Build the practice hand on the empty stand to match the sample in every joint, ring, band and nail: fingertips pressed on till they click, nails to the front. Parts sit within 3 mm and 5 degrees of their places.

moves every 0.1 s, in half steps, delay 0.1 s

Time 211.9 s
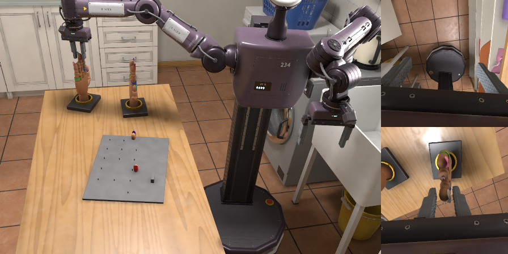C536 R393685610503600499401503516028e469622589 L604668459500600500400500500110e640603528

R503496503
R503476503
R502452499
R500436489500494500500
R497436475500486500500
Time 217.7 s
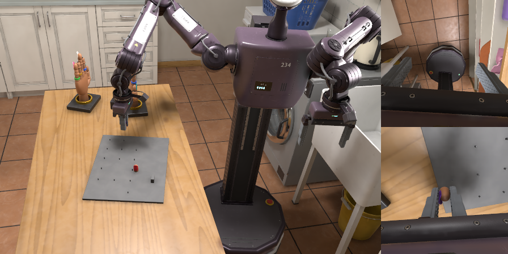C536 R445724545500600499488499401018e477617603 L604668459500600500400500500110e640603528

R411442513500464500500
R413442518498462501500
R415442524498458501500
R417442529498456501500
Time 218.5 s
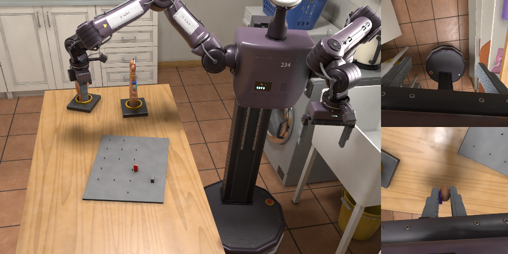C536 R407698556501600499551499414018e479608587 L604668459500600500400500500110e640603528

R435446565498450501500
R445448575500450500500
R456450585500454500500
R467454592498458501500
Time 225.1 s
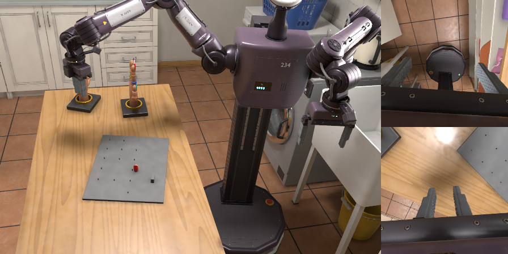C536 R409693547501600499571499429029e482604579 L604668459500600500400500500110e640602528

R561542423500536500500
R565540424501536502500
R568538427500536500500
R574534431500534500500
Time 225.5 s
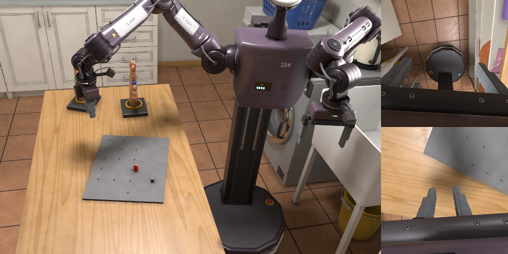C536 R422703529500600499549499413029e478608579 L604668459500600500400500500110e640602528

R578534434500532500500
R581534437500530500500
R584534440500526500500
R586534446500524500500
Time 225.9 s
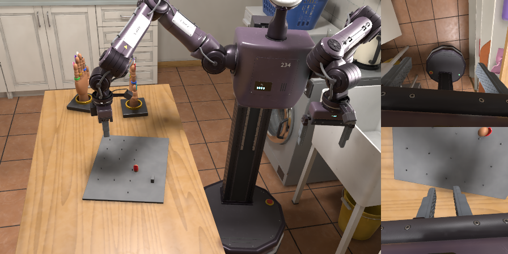C536 R438711513500600500526500403029e473613577 L604668459500600500400500500110e640602528

R588536451500524500500
R583540460500522500500
R574542470500520500500
R551538483500520500500
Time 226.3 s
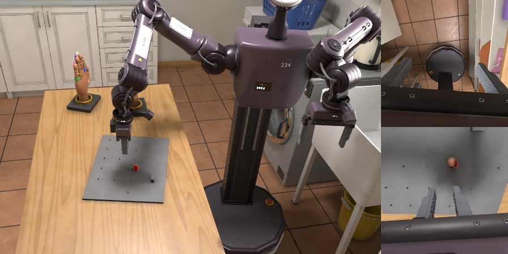C536 R457720501500600500508500400029e469619570 L604668459500600500400500500110e640602528

R529530491500518500500
R514516497498510501500
hold
hold
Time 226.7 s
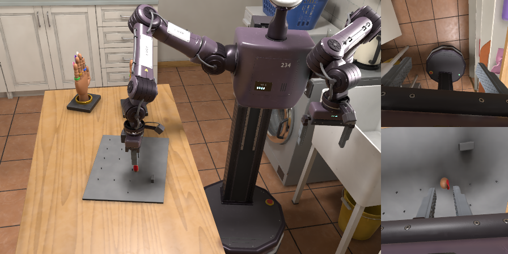C536 R464727498499600500496500400029e467624566 L604668459500600500400500500110e640602528

hold
R501516504499498498500
R501536504499496498500
R500544504500496500500
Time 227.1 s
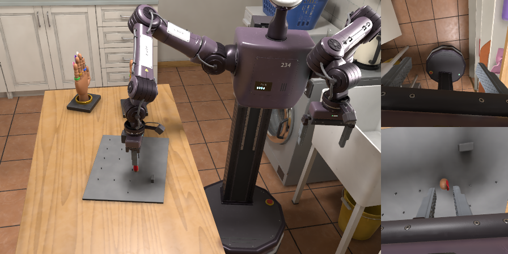C536 R464728498500600500496500400029e466625566 L604668459500600500400500500110e640602528

R501538502
R503526503
R503512503
hold
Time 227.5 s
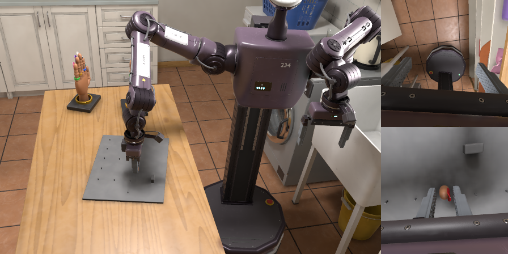C536 R464737498500600500498500400029e465629564 L604668459500600500400500500110e640602528

hold
R501498504500500500471
hold
hold
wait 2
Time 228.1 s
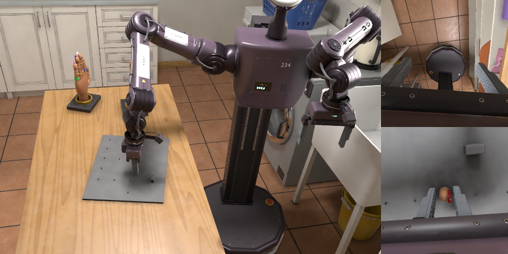C536 R464738498500600500498500400029e465629564 L604668459500600500400500500110e640602528

hold
hold
hold
R497476503500504500500e506486500
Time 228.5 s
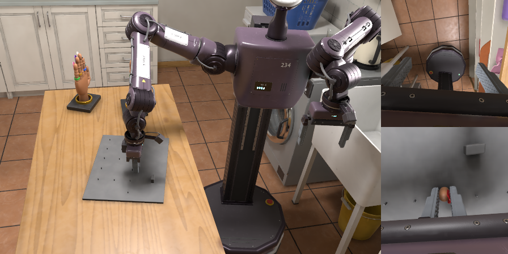C536 R464738498500600500498500400018e465629564 L604668459500600500400500500110e640602528

R487452505500510500500
R465436509500514500500
R440432516500516500500
R425434522500518500500
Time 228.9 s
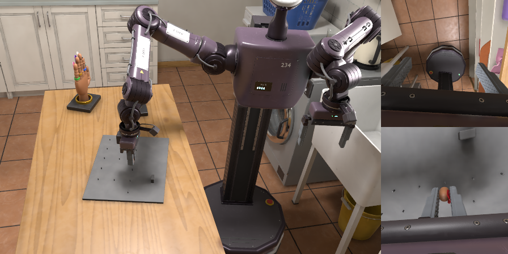C536 R458727500500600500490500401018e466625567 L604668459500600500400500500110e641602528

R418440527502520499500
R418444531502522499500
R418444538501524502500
R420444543501526502500
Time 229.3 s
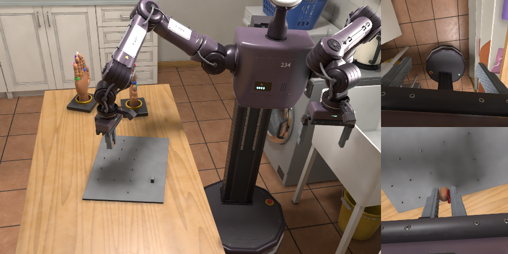C536 R440715506501600500474501403018e468621571 L604668459500600500400500500110e640602528

R424446548500526500500
R426446552500528500500
R429446555503530501500
R434448562503532501500
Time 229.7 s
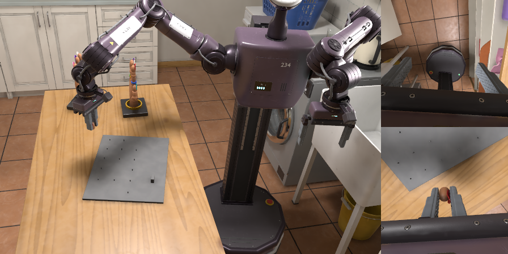C536 R422703516501600500454500411018e470617574 L604668459500600500400500500110e641602528

R435448565500532500500e511488485
R439448570500534500500e516482479
R445448575503536501500
R450448577503536501500
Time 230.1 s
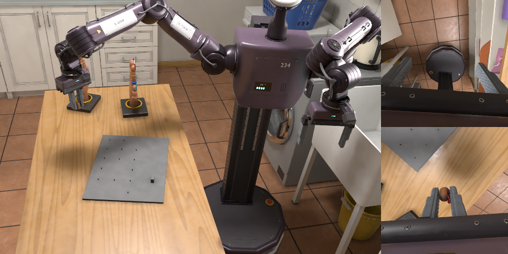C536 R408691531501600500433501426018e473614572 L604668459500600500400500500110e640603528

R452452581500536500500
R457454585500534500500e502500478
R463454589502534499500
R468452591502536499500
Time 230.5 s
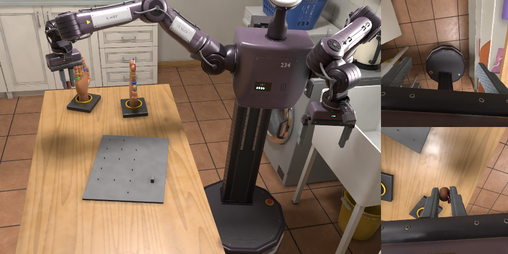C536 R397681549502600500416502446018e474613569 L604668459500600500400500500110e641603528

R473454592500534500500
R478456594500532500500
R484456598500532500500
R490456598502530499500
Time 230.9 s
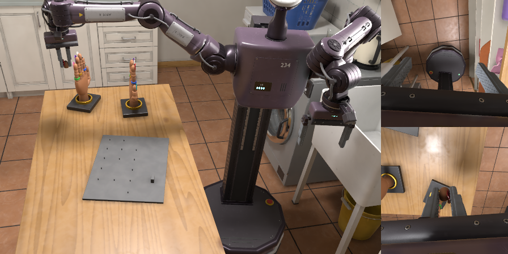C536 R391671569503600500405502470018e472616567 L604668459500600500400500500110e640603528

R495456598502528499500
R499458599501526502500
R503458597501524502500
R511466601502522499500
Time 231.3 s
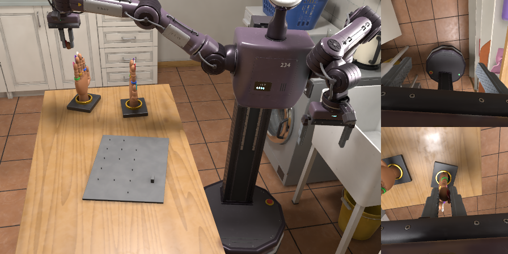C536 R390661590502600499400502491018e470618572 L604668459500600500400500500110e640603528

R515482601502522499500e499500543
R515512591500520500500e504498544
R517544577500518500500
R512570549502518499500
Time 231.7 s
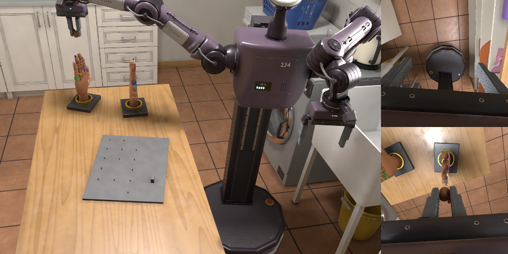C536 R393661611503600499400503507018e470618582 L604668459500600500400500500110e640603528

R507578523502516499500
R505564507
R505542502500502500500
R505518502
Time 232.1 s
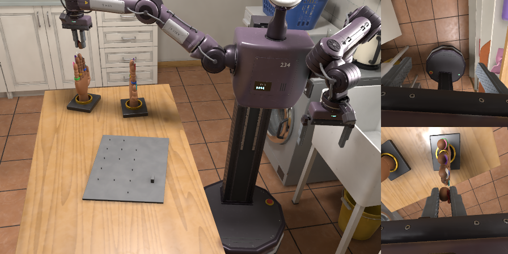C536 R394677616503600499401503516018e470620588 L604669459500600500400500500110e640603528

R505504502
hold
hold
R500512500
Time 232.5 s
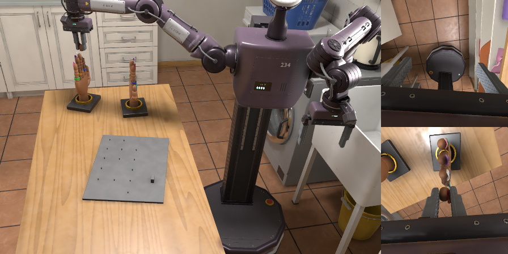C536 R394677616503600499401503516018e470620589 L604668459500600500400500500110e640603528

R500526500
R502526499500502500500
R504518500
R505512502
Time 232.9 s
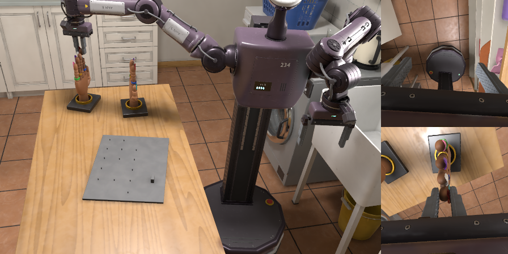C536 R393682615503600499402503517018e470621590 L604668459500600500400500500110e640603528

R503508501
R503508501
R503510501
hold
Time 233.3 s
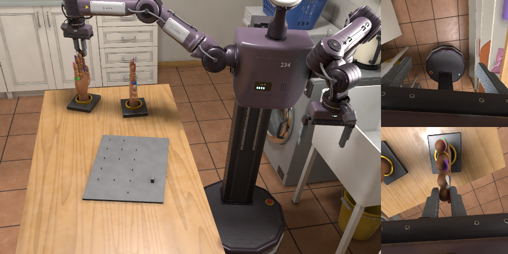C536 R394684615503600499402503517018e470621591 L604668459500600500400500500110e640603528

hold
hold
R503512501
R503518501
R503522501
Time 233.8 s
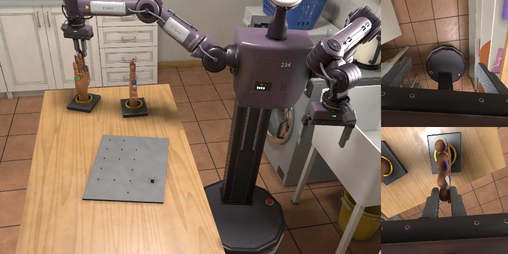C536 R394685615503600499402503517018e470622591 L604668459500600500400500500110e640603528

R501524502
R500520500
hold
hold
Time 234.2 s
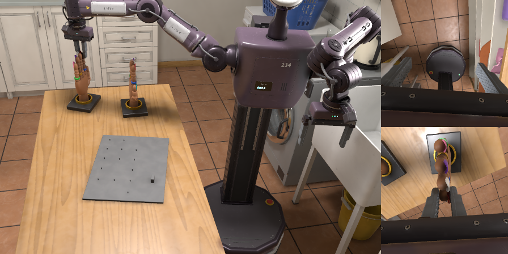C536 R394687616502600499402502517018e469622592 L604668459500600500400500500110e640603528

hold
R500508500
R502502499
R503496501
